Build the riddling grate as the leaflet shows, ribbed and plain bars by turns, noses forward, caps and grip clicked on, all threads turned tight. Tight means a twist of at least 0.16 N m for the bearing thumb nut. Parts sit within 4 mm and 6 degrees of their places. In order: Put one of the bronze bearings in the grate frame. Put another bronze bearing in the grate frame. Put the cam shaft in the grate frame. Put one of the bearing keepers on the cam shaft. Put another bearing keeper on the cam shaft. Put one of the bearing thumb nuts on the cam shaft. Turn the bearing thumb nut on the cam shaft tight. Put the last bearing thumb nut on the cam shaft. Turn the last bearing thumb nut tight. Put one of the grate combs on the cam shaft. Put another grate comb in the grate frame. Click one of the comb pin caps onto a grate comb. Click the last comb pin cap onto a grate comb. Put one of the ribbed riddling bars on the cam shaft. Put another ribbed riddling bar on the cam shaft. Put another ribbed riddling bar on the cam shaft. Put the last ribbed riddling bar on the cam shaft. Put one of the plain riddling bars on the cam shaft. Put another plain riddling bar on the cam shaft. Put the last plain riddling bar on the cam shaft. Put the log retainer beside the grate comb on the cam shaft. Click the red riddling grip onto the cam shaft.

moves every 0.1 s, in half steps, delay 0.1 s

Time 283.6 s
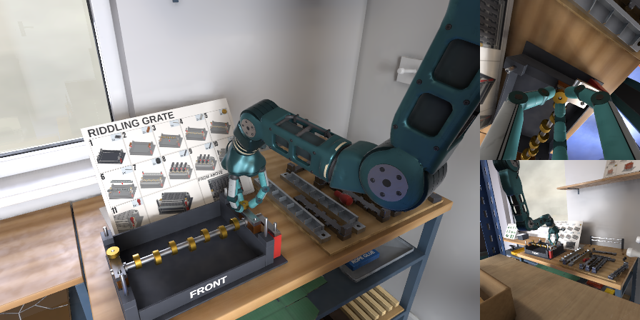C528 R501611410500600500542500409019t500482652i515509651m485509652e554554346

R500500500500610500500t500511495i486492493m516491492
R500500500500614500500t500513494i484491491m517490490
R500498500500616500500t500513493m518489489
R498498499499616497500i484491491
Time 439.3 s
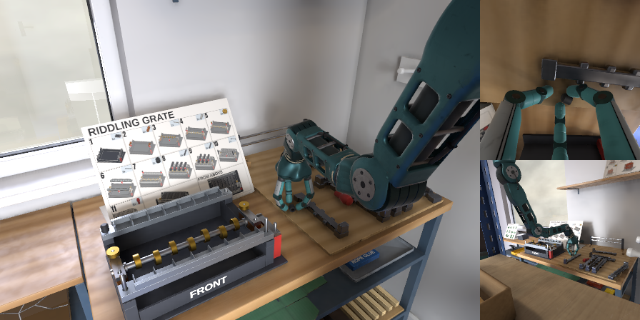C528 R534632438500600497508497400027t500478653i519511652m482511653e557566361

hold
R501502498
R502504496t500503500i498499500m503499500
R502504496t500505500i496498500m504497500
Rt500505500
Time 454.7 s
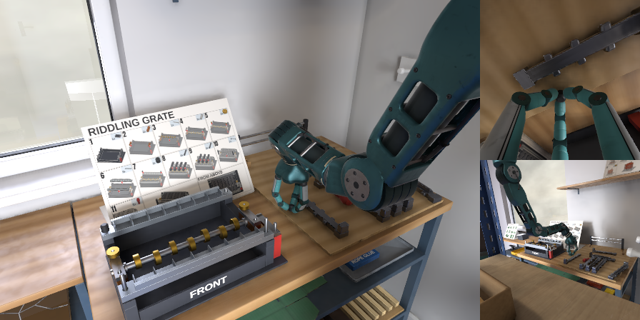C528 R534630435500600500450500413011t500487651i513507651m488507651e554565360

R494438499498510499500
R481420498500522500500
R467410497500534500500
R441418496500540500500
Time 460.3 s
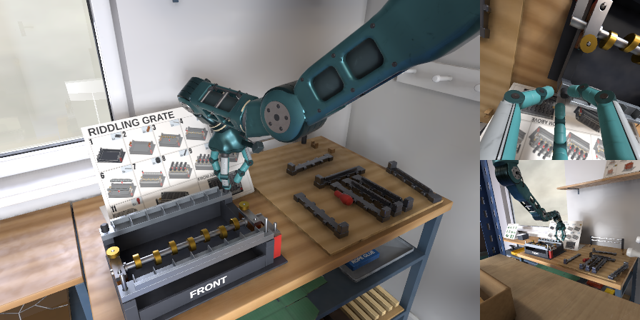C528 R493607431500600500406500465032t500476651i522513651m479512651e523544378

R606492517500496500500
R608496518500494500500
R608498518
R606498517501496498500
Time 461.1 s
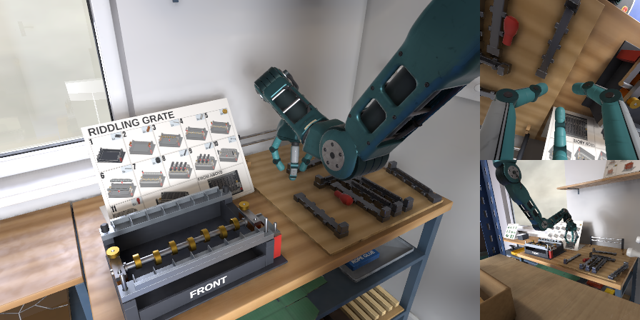C528 R536604438499600500409500459047t500468652i527516652m473516652e548559373

R606502517501494498500
R606502517501496498500
R606504517501496498500
R606508517501496498500
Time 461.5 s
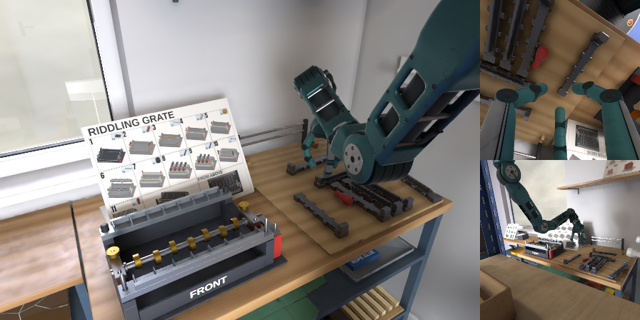C528 R558604442499600500410499456047t500468652i527516652m473516652e558561372

R605512519501494498500
R605516519500494500500
R605520519500496500500
R601528517501496498500
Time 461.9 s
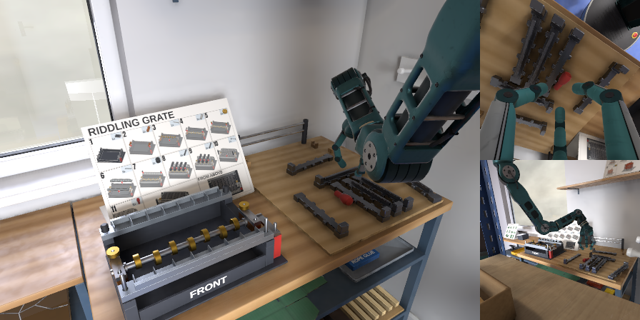C528 R580607446499600500412499452047t500468652i527516652m473516652e566561373

R593538516501496498500
R577546513
R555552508503498499500
R533552505
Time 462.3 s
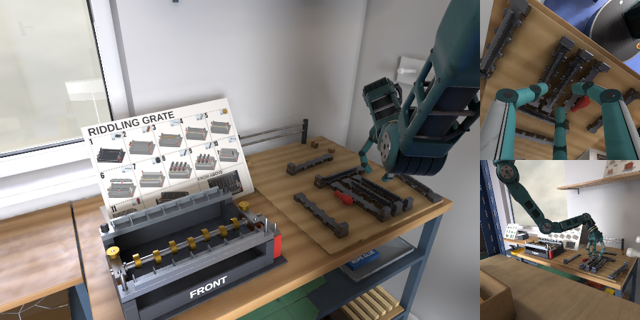C528 R600614449499600499413499450047t500468652i527516652m473516652e574559376

R514542504
R502528501
R498516499
hold
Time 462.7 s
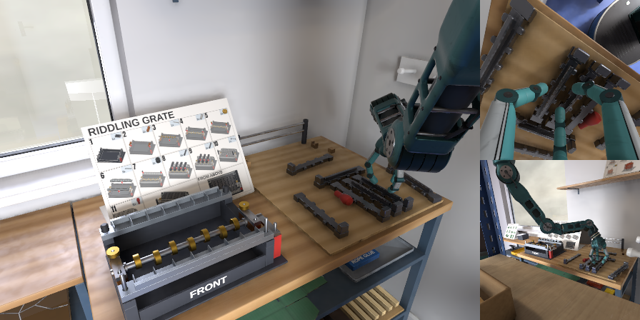C528 R604623450500600500414500450047t500468652i527516652m473516652e576559377

R500500500
hold
R500502500
R501512498
R503520499
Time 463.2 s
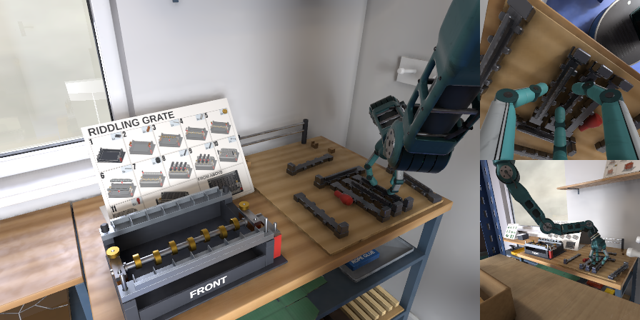C528 R604624450500600500414500450047t500468652i527516652m473516652e575559376

R503520499
R500514500
hold
hold
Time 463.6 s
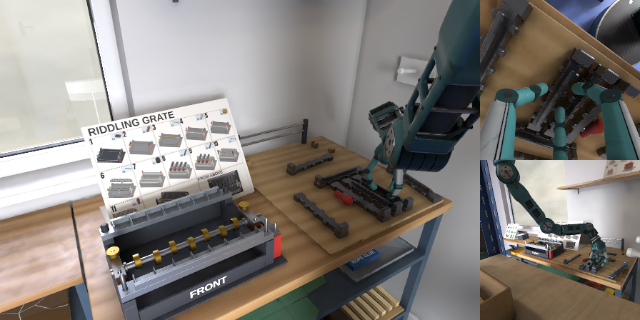C528 R604628450500600500414500450047t500468652i527516652m473516652e576558377

R500500500
R500500500498500499500
hold
R500500500
R500502500
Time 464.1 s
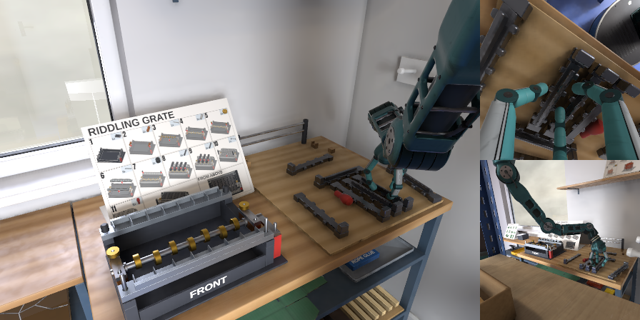C528 R604628450500600499414500450047t500468652i527516652m473516652e576558377

R500506500
R500510500502500501500
R500512500
R500512500
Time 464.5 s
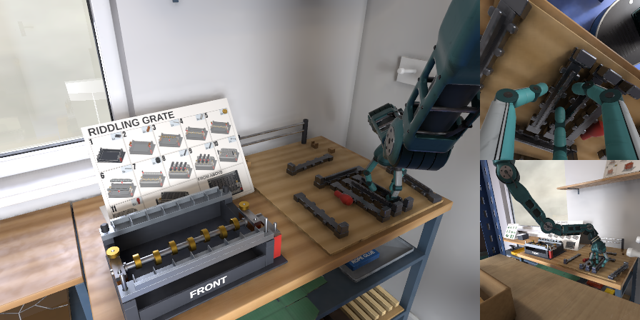C528 R604629450500600500414500450047t500468652i527516652m473516652e576558378

R502510501
R506510502i501501501m498501501
R507512505
R508512506
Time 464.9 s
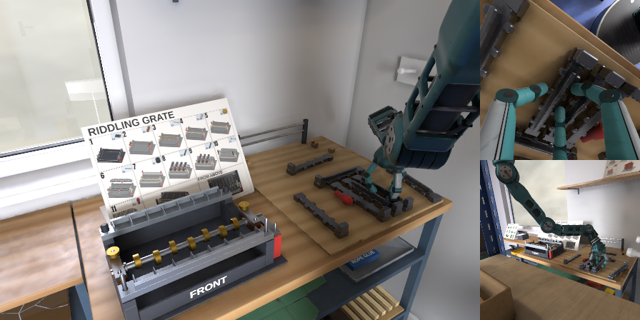C528 R604631450500600500414500449043t500468652i525514651m475515652e576558378

R508510506i504502501m496502501
Ri504502501m495503501
R502504501i504502501m495503501
Rm495503502
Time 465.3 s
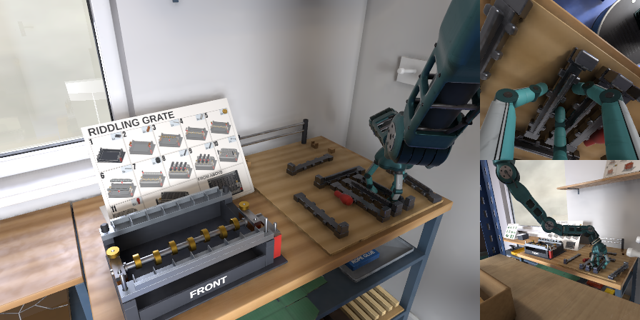C528 R606632450500600500414500450047t500468652i528516652m473515652e577557379

hold
Rt500504500i497499500m501499501
Rt500509500i492495500m507496500
Rt500501500i489494500m511494500
Rt500499500i489493500m511493500
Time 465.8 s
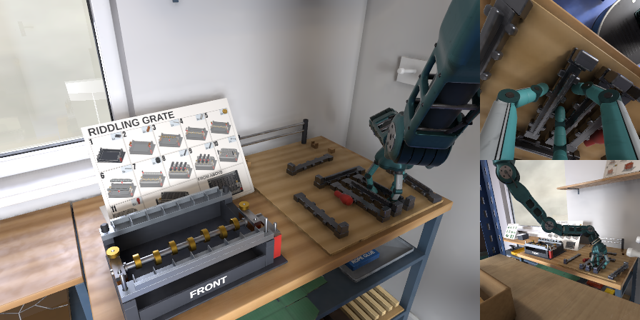C528 R606632450500600500414500450042t500470653i525514653m475514653e577557379

Rt500505498i497498498m503498498
Rt500518494i487493492m513493492
Rt500528488i477487483m524486482
Rt500531485i472484480m529483479
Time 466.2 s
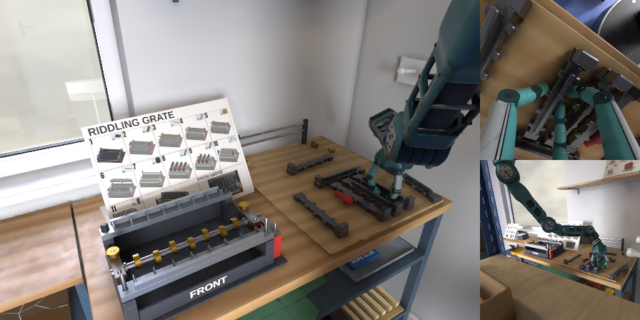C528 R606632450500600500414500450030t500470653i517510651m482510651e577557379

Rt500531485i476486483m526485482
R500500500i479488486m522487485
Rt500529487i484491490m517490489
Rt500525490i490493494m511492493
Ri490493494m511492493
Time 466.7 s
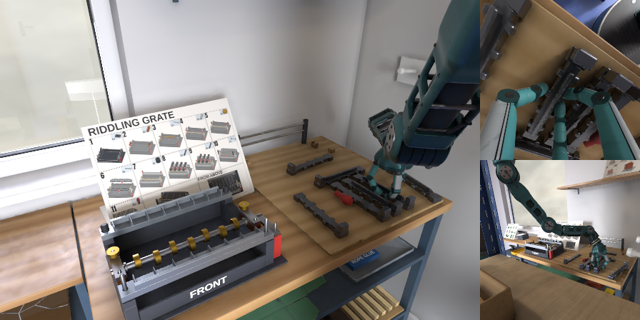C528 R605632450500600500414500450025t500469653i513508649m486508649e576557379

R500498500i490493494m511492493
R500488500i490492494m511491493e501486503
R500470500t500527488i490492493m512491492e501468503
R501450503t500530486i487490491m515489490e501456503
R502436501t500533484i484488489m518486487e499456497
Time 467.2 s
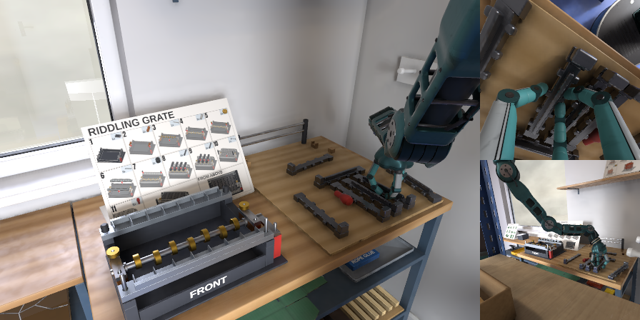C528 R605630450500600500414500450025t500469653i513508649m486508650e577554379

R500436500t500534482i482487487m520485485e500458496
R500448500t500533483i482487487m519485485e499456497
R500466500i483486487m519485485e501458503
Ri483486488m519485486
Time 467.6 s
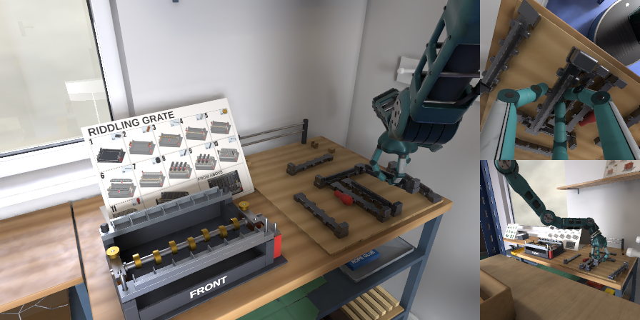C528 R606619450500600500414500450025t500469653i513507649m486508649e577545379

Ri483486488m518484486
Rt500534483i484486488m518484486
Ri484486488m518484486
Ri484486488m518484486
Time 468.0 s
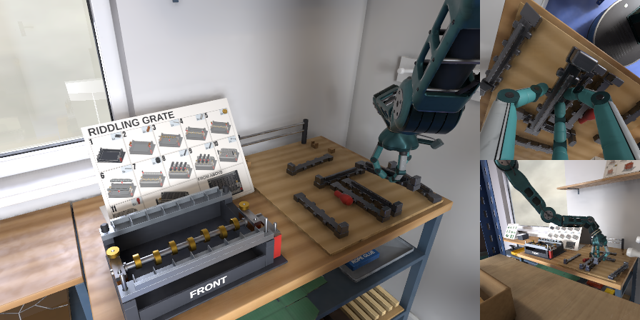C528 R606618450500600500414500450025t500469653i513507649m486508649e577542379

R498490499i484486489m518484486
R498476499i485486489m517484486
R496460498t500534482i485486489m517484486
R492440494i485486489m517484486
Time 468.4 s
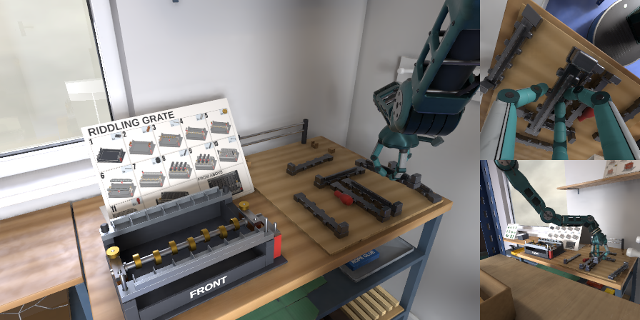C528 R605615450500600500414500450025t500469653i513507649m486508650e576542379

R481426489i485486489m517483486
R462418482502500501500i486486489m517483486
R444420474i486486489m516483486
R424434465502500501500i486485490m516483487
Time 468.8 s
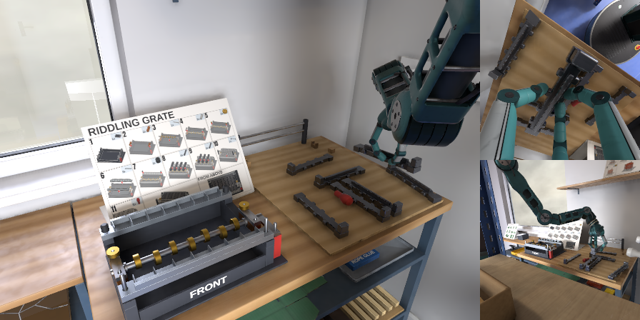C528 R600600448500600501414500450025t500469653i513507649m486508649e574545374

R409452459i486485490m516483487
R402474456t500535482i487485490m516483487
R398486454502500501500i487485490m516483487
R397494451t500535481i487485490m515483487
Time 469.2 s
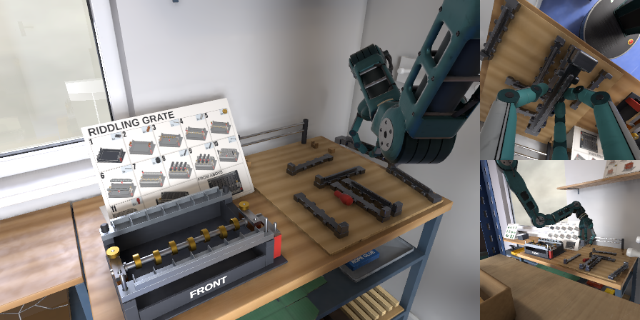C528 R581592440500600502414501450025t500469653i513507649m486508650e567549366

R397498451501500503500i488485490m515483487
R398498454501500503500i488485490m515483487
R398498454i488485490m515483487
R398496454i488485491m515483488
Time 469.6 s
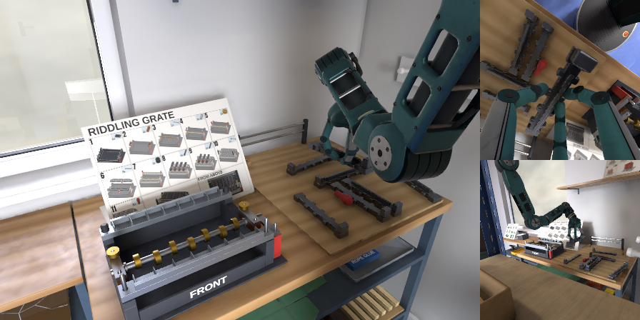C528 R560592430499600503414501450025t500469653i513507649m486508650e561552358

R397498451502500501500i489485491m514482488
R396498453i489485491m514482488
R398498454501500503500i489485492m514482488
R395496460503500503500i490485492m514482488
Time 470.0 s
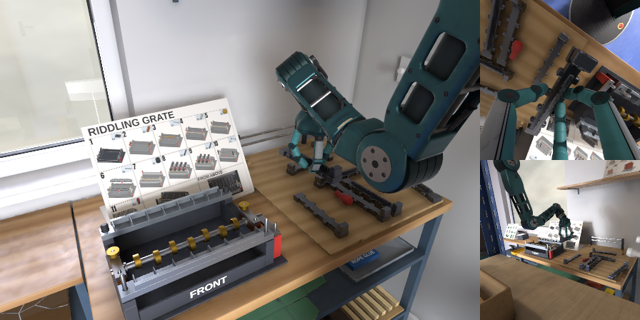C528 R539593421499600504414501450025t500469653i513507649m486508650e556553354

R395496466505500504500i490485492m513482488
R391496475507500505500t500535480i490485491m513482488
R390498481507500505500i490485492m513482488
R389500479508500508500i491485492m513482488
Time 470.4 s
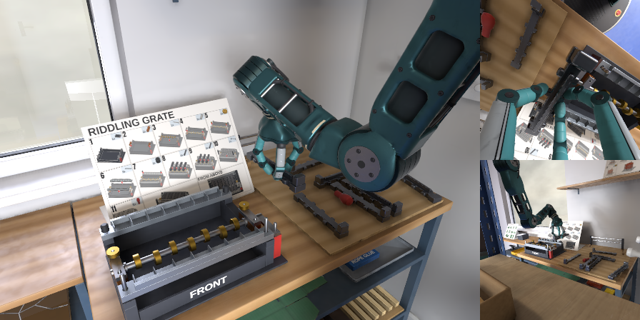C528 R517593414497600508414501450025t500469652i513507649m486508650e549551354

R395508470506500507500i491485492m513482488
R410520457501500503500i491485493m512482489
R431530449496500500500i491485493m512482489
R461538449494500498500i491485493m512482489
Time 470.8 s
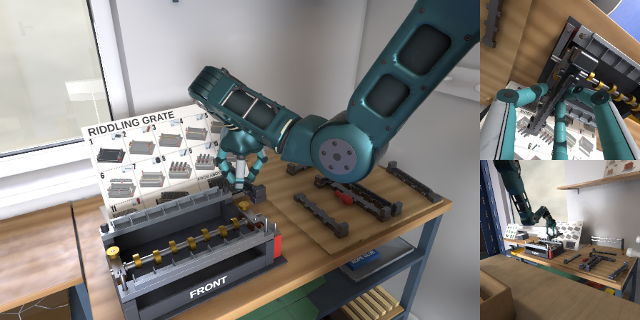C528 R496596407494599510413500450025t500469652i513508649m486508650e539548355

R486540461495500496500i491485492m512481489
R502536475495500496500i492485493m512481489
R506526487i492485493m512481489
R504512495i492485493m511481489
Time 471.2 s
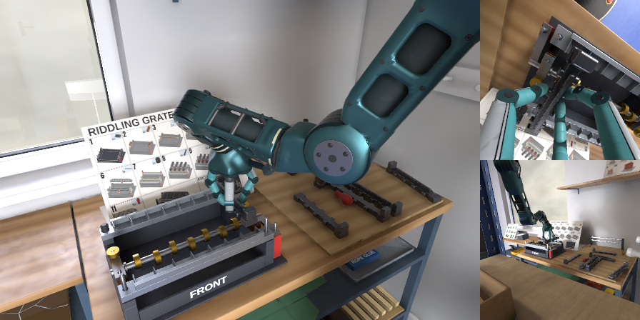C528 R493605400497600506413501450025t500469652i513508649m486508650e536547353

Ri492485493m511481489
Ri493485493m511481489
Ri493485493m511481489
Ri493485493m511481489
Rt500535481i493485493m511481489
Ri493485493m511481489
R502494501i493485493m511481489
Ri493485493m511481489
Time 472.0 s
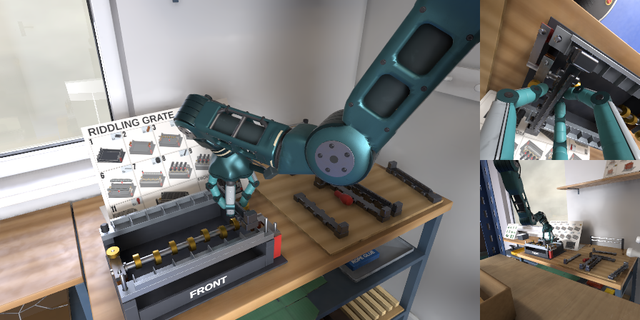C528 R493606400497600506413500450025t500469652i513508649m486508650e536548353

R501494498i493485493m511481489
Ri493485493m511481489
Ri493485493m510481489
R501498498502500501500i493485493m510481489
R501500498506500502500i493484493m511481489
R501500498507500505500i493484493m510481489
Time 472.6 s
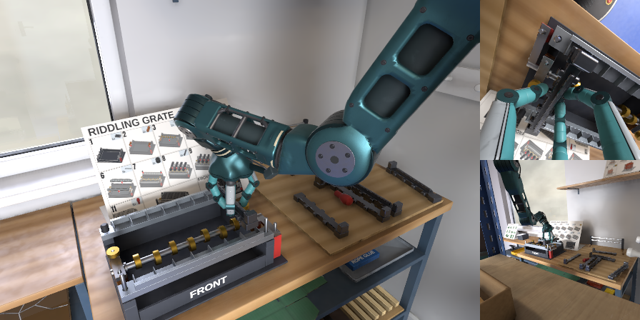C528 R493606400497600506413500450025t500469652i513508649m486508650e536548353

R502500496507500505500i493484493m510481489
R502502494505502504500i493484493m510481489
R502504494i493484493m510481489
R503506497i493484493m510481489
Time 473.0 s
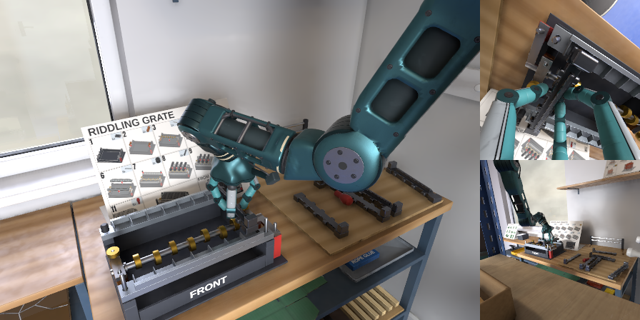C528 R493607399494599510413499451025t500469652i513508649m486508650e538549351

R504506495i493484493m510481489
R503506497i493484493m510481489
R501506498i493484493m510481489
R500508500i493484493m510481489
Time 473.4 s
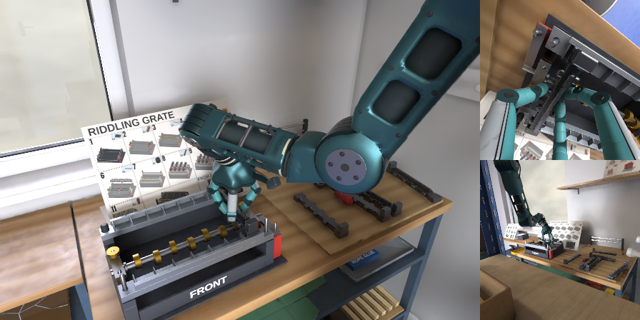C528 R494610399494599510413499451025t500469652i513508649m486508650e539549350

R500506500i493484493m510481489
R500506500i493484493m510481489
R500506500i493484493m510481489
R500504500i493484493m511481489
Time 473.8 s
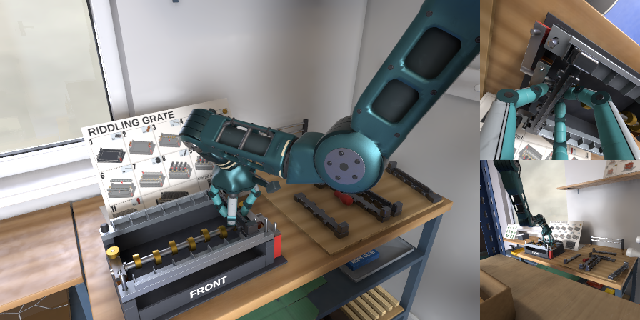C528 R494612399494599510413499451025t500469652i513508649m486508650e539549351

R500500500502500501500i493484493m511481489
Ri493484493m511481489
Ri493484493m511481489
R500496500i493484493m511481489
Ri493484493m511481489
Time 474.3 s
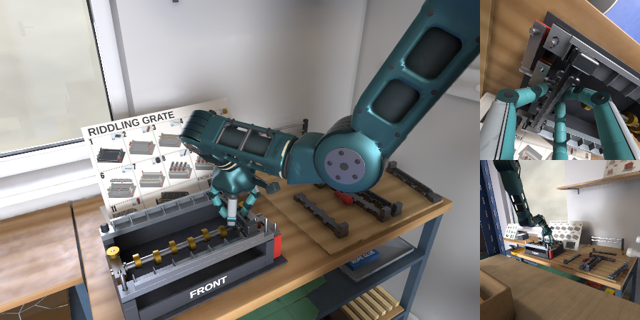C528 R494612399494599510413499451025t500469652i513508649m486508650e538549351

Ri493484493m511481489
Ri493484493m511481489
Ri493484493m511481489
R500500500500500500500t500519492i496494497m507492495
Rt500499500i499500500m501500500
Ri501500500m499500500
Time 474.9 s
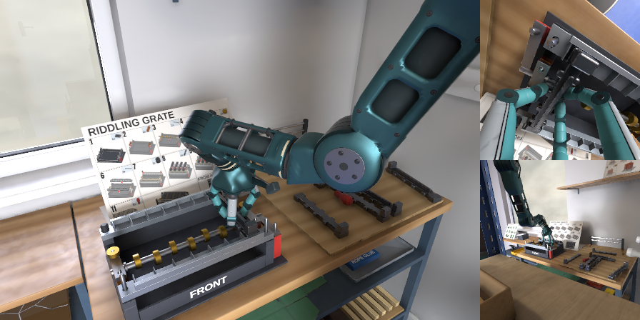C528 R494612399494599510413499451025t500469652i513508649m486508650e538549351

Rt500499500i502501500m498501500
Rt500499500i502501500m498501500
Rt500499500i503502501m497501500
Rt500498500m497502500
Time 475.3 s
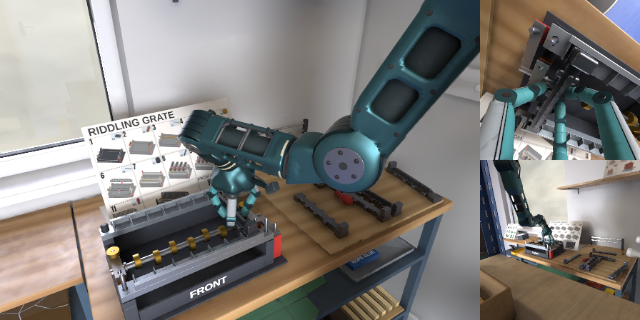C528 R493612399494599510413499451030t500466653i515509649m484509650e538549351

Ri503502500
Ri501501500
Rt500498500
R503494499m501500500
R503482499t500497500
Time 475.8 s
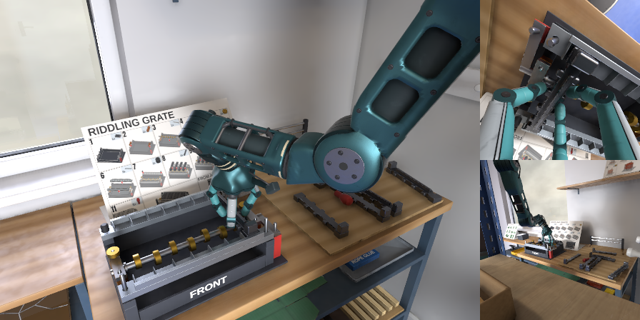C528 R494612399494599510413499451034t500465652i518510650m481511650e538549351

R508466501t500496500i506504501m494503501
R517452505t500499500i509505502m491505502
R539450517t500502500i509505502m491505502
R567460531t500504500i506504501m494504501
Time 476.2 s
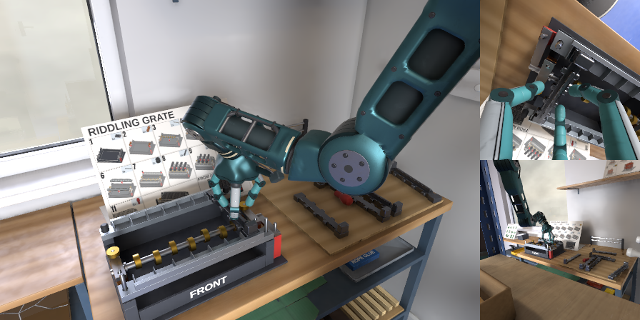C528 R496604400493599510413499451045t500462652i523514651m476514651e540550350

R589476540498500499500t500504500i504502501m497502501
R598488544
R600496545497500497500
R598498544497500497500
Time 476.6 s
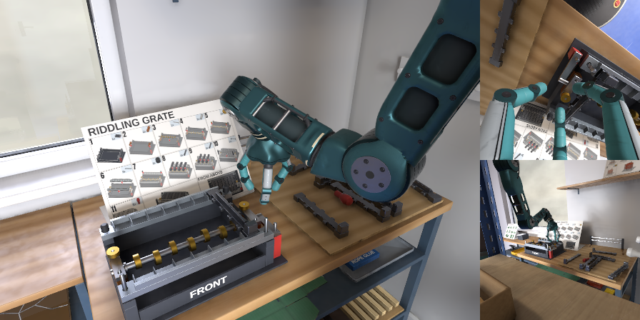C528 R515600408493599509413499451049t500467652i528516652m472516652e549552349

R598500546497500497500
R598500546
R598500546499500497500
R598500544497500497500
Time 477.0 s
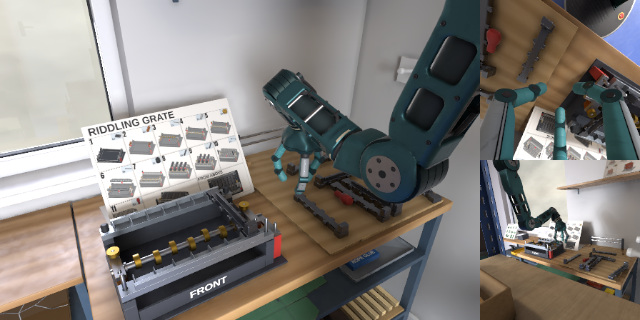C528 R535600417495600506413499450049t500467652i528516652m472516653e556553350

R600500545
R600500547498500495500
R598500546
R598500546497502497500
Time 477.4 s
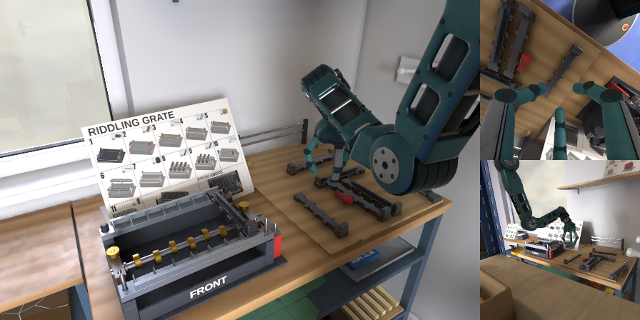C528 R556600427497600504413499450049t500467652i528516652m472516653e560553353

R598500546497502497500
R598502546
R596514545499500497500
R595528543499500497500
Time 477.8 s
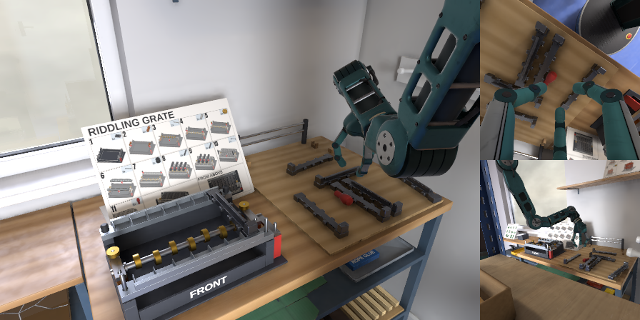C528 R577600436498600501413499451049t500467652i528516652m472516653e565551360

R582548537499500497500
R564568529500500496500
R541576520
R521570511501500498500
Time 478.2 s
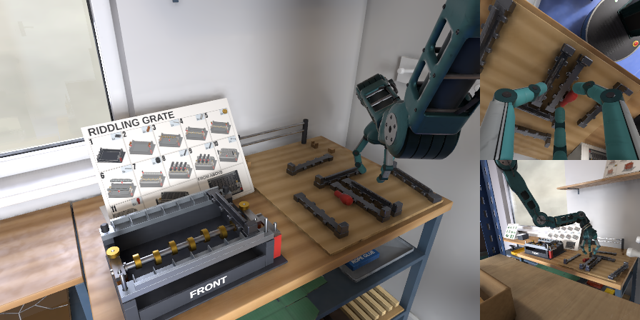C528 R593612443500600499413499451049t500467652i528516652m472516653e570548369

R507558505
R500544500
R500526500
R500512500
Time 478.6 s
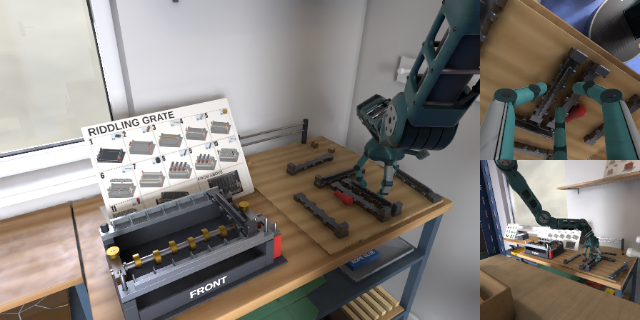C528 R595623444500600500413500451049t500467652i528516652m472516653e571546373

hold
hold
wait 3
R498500499
hold
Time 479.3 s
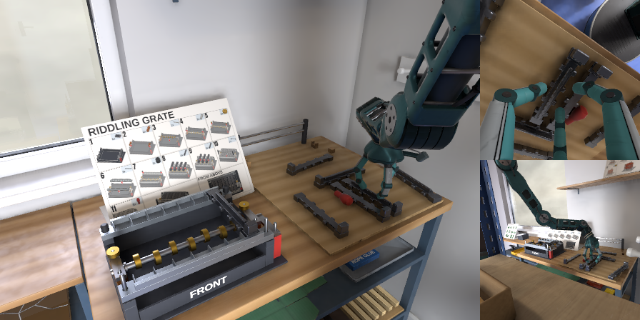C528 R595623444500600500413500451049t500467652i528516652m472516653e571546373

hold
hold
R499512502
R497522501
R497522501
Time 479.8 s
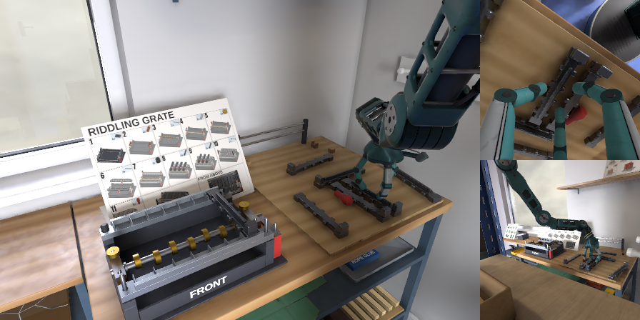C528 R594624444500600500413500451049t500467652i528516652m472516653e571546373

R499516502
R499508502
hold
hold
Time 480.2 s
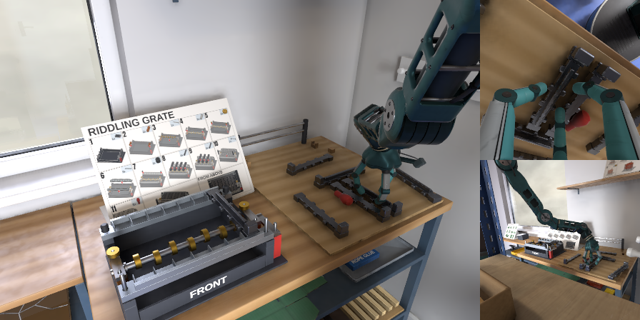C528 R594628444500600500413500451049t500467652i528516652m472516653e571545375

hold
R501506498
R503512499500502500500
R502516501
R500516500
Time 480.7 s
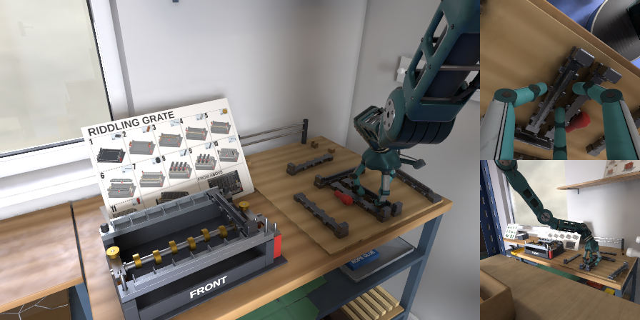C528 R594629444500600500413500451049t500467652i528516652m472516653e572544376

R498516499m499501500
R500514500i502501501
R499508502
Ri502501501
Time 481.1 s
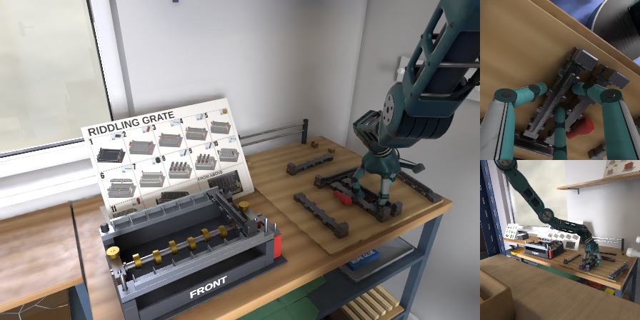C528 R594632444500600500413500451049t500467652i528516652m472516652e572543378

Rm498501500
Rt500502500i498499500m501499500
Rt500508500i493496500m507496500
Rt500511500i490494500m510494500
